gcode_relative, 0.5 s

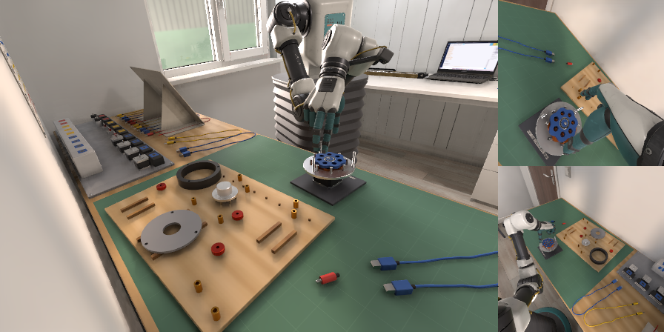R 508 -312 137, 0 0 -100, 63 -78 0, 96, tips 15 -12 123, 23 106 124, 6 105 125, -10 40 66, -21 39 60. Base. Camera 983 -661 387, -84 26 -48, 34 94 -9

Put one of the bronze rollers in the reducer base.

G91 G1 X23.7 Y-54.7 Z-21.9 A0.1 B-0.2 C14.5 S56.8
M100 (thumb) 0.3 24.2 0.5
M100 (index) -0.7 -24.1 1.1
M100 (middle) -0.1 -26.1 0.2
